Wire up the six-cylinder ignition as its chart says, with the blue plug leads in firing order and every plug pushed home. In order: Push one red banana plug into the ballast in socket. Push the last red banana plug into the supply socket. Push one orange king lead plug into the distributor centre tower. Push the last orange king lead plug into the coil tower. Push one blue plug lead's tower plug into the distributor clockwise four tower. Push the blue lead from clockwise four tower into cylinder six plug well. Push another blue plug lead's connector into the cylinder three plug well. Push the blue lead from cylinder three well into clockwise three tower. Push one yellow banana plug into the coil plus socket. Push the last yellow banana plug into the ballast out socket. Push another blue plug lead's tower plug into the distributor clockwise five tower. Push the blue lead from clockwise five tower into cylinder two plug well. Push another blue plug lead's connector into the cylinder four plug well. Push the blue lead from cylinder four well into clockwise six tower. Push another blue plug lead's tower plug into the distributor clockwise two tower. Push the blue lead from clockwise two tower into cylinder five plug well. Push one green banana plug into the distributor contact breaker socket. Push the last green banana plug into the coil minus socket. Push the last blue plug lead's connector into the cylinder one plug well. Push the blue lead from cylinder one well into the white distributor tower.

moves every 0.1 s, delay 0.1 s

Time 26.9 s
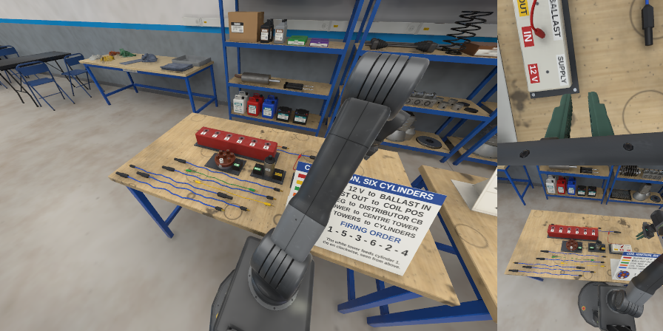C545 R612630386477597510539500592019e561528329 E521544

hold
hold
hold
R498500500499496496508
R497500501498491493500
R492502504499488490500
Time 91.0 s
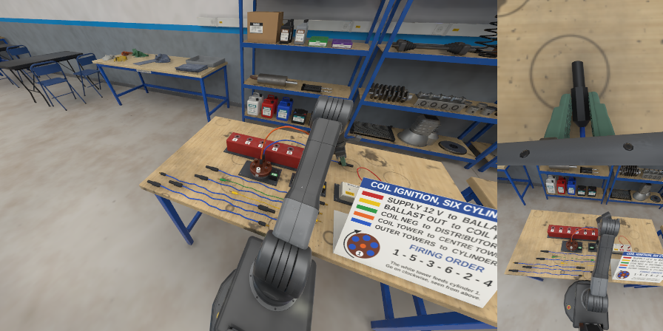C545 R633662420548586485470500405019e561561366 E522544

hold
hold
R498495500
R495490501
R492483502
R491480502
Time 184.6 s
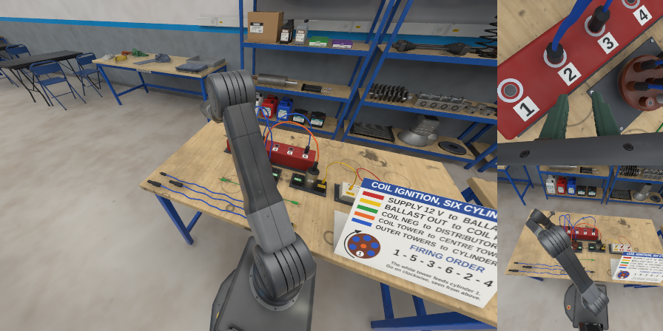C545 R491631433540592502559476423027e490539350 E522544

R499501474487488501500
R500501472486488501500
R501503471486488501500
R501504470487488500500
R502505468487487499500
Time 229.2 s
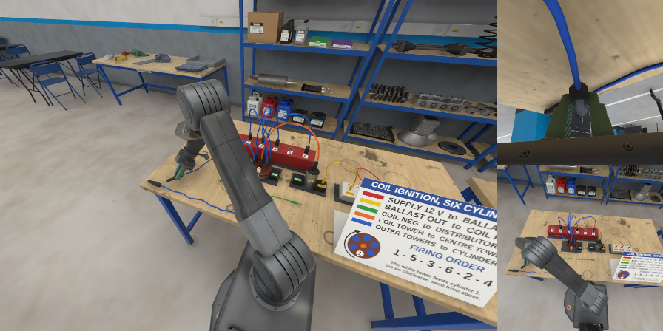C545 R410655386446577466554500416019e474544346 E522544

hold
R501483500502495498500
R503466501504490495500
R506457502506487494500
R510458504507486494500
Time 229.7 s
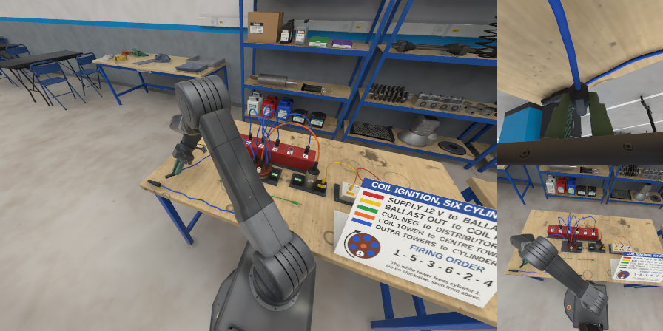C545 R412643387455581464564501423019e475539342 E522544

R514458508508486494500
R518459510508486495500
R522461512508486496500
R526462514508486497500
R528463516509487498500
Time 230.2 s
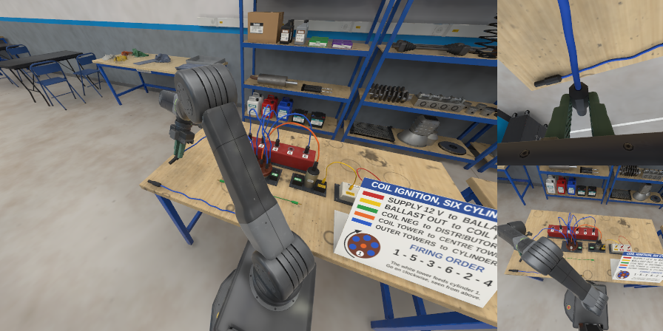C545 R422621393471590467582505443019e480533336 E522544

R530464516509487498500
R532466517509488499500
R533467518509488499500
R534468518509488500500
R536469518509488500500
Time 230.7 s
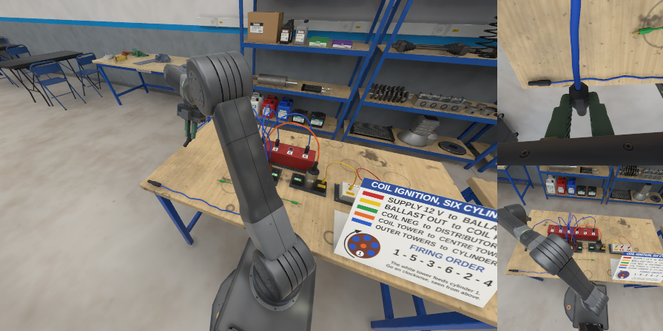C545 R439603403479595477593512465019e489527333 E522544

R537470518508488501500
R538471518508488501500
R539473519509489501500
R539474519509489501500
R540475518508489501500
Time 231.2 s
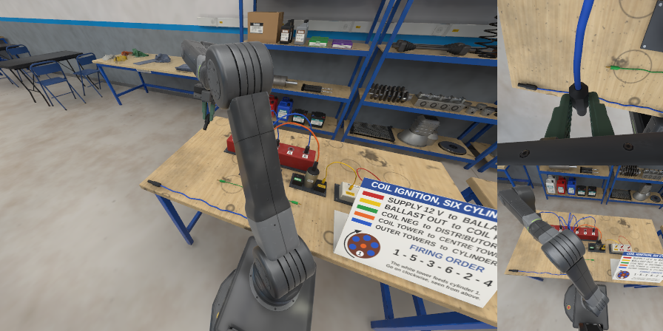C545 R459588414480597489598519489019e498524332 E522544

R541476518508489502500
R542478518508489502500
R543479518508488502500
R543481517508488502500
R540483516508489502500
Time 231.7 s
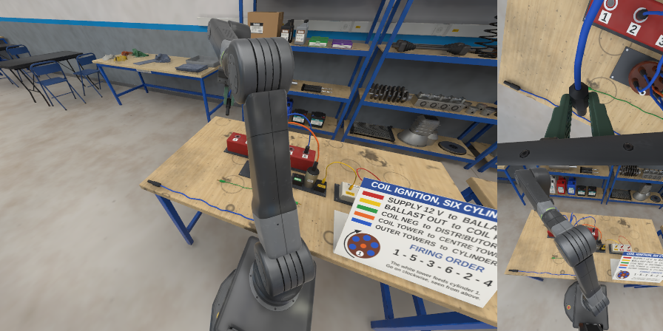C545 R482576425477597498596523514019e507523334 E522544

R525489509505494501500
R509496502502498500500
hold
hold
hold
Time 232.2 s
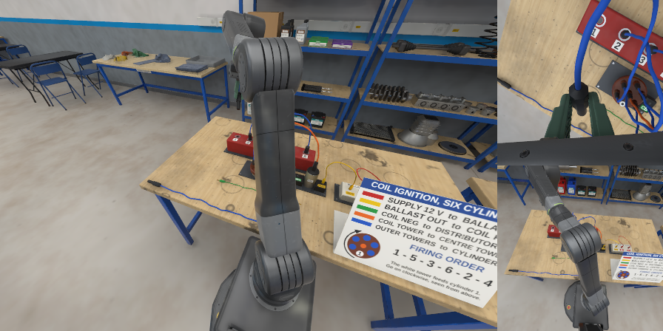C545 R488573428477597501595523521019e509523334 E522544

hold
R519493505504495501500
R538488513508490502500
R547488515509488502500
R546491514509487502500
R544493513509486502500
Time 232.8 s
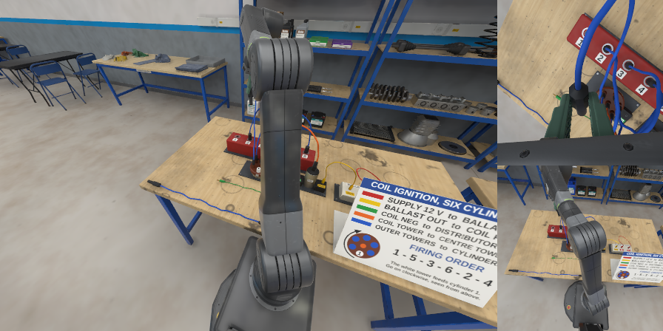C545 R506569435472596509589522540019e516523337 E522544

R544495512510487502500
R542498509510487502500
R541501508511486502500
R540505507511486502500
R538509504510486503500
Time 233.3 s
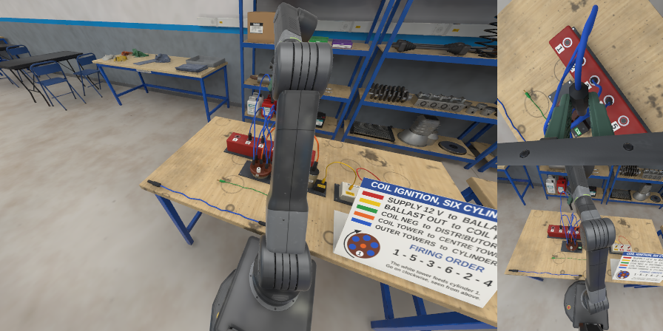C545 R529569441465592518574516565019e527525340 E522544

R535512502510486504500
R532514500510486504500
R529517498510486504500
R527520496510485505500
R524524494509485506500
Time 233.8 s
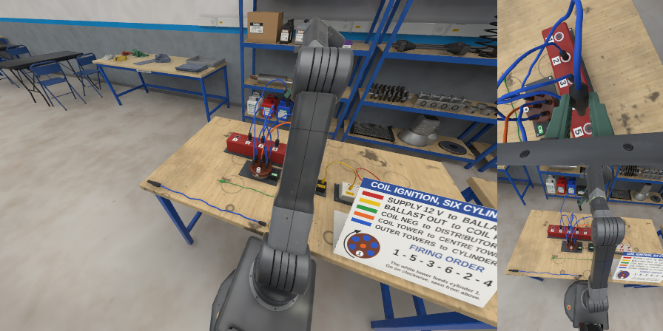C545 R546579442451584523552507585019e538528342 E522544

R522526492508486506500
R518529490507485507500
R515531489506485508500
R512534488505485508500
R509536486504485508500
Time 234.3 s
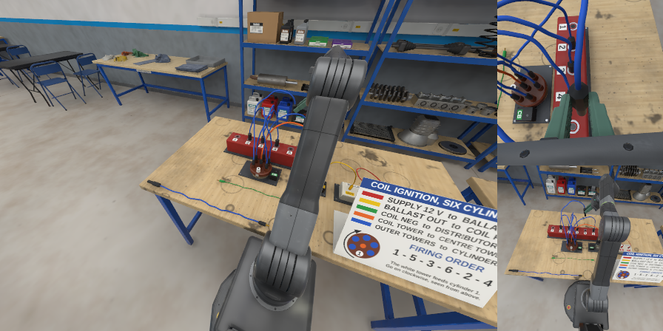C545 R556596437434574516525501597019e548534347 E522544

R506538484503485508500
R503539484503486508500
R501540485502489506500
R499541486500493504500
R498537490500496502500
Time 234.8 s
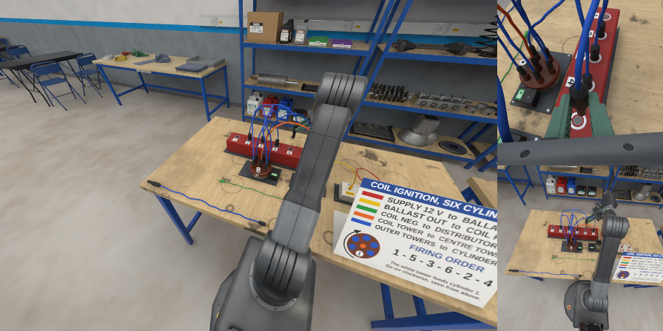C545 R557618429423564503503499600019e556543354 E522544

R498531494500499500500
R499518497
hold
hold
hold
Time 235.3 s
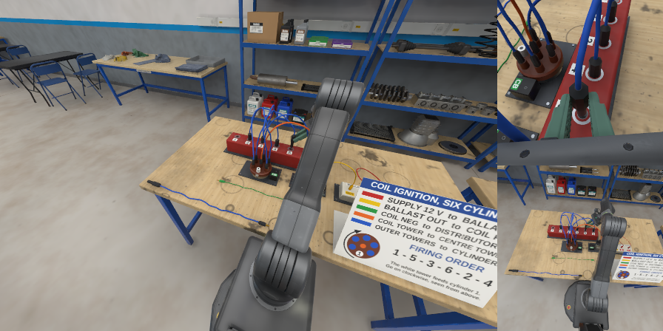C545 R557627428423564502502499600019e557546356 E522544

hold
R499499499
hold
R498499499
hold
hold
